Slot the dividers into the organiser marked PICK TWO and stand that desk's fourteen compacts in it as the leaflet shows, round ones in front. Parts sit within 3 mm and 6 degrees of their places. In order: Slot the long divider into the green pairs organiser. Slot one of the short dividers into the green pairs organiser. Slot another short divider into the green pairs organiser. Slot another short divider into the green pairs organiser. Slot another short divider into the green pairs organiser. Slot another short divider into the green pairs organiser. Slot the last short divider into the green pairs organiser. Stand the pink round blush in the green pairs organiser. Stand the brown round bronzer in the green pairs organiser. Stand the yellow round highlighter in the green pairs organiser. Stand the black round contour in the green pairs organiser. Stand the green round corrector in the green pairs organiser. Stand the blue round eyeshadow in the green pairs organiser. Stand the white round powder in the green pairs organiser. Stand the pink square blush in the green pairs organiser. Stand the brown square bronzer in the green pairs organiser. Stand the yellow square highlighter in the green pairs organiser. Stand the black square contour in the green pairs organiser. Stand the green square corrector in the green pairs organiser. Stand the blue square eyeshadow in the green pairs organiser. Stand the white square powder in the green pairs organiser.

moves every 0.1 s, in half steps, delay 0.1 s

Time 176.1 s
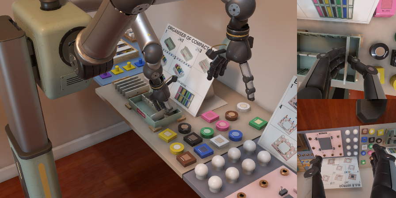C534 R558651494499600500447500585126t500425645i523574647m500574647r477574647e490569460 L512742596522595524555509417000t500509643i523492646m500493646r477493646e475630633

L499500502500500500500
hold
hold
hold
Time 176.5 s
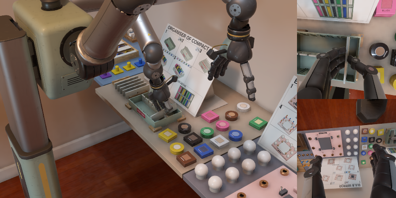C534 R558651494499600500447499585126t500425645i523574647m500574647r477574647e490569460 L512742596521595524555509417000t500509643i523492646m500492646r477493646e475630633

L499500502
L499502502497500501500
L501506503
L501510503499500502500
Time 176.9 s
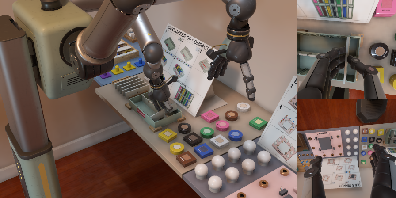C534 R558651494499600500447499585126t500425645i523574647m500574647r477574647e490569460 L512742596521595523555508417000t500509643i523492646m500492646r477493646e475630634

L499514502
L501518503
L499500502
L499498502
